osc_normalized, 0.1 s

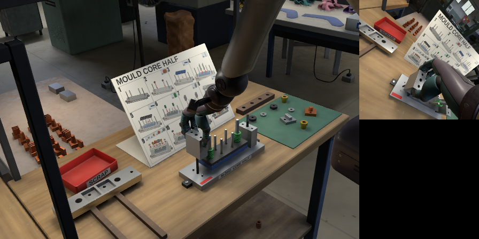R 522 224 140, 0 -1 -100, 98 21 0, 52, tips 16 15 124, 21 81 125, 4 82 126, -12 74 121, -27 76 109. Base. Camera -212 664 702, 76 -41 -50, -50 -87 -6

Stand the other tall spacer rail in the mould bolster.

[-0.001, 0.002, -0.087, 0.000, 0.000, 0.000, 0.23, 0.000, 0.000, 0.000, 0.000, 0.000, 0.000, 0.000, 0.000, 0.000, 0.000, 0.000, 0.000, 0.000, 0.000, 0.000, 0.000, 0.000, 0.000]
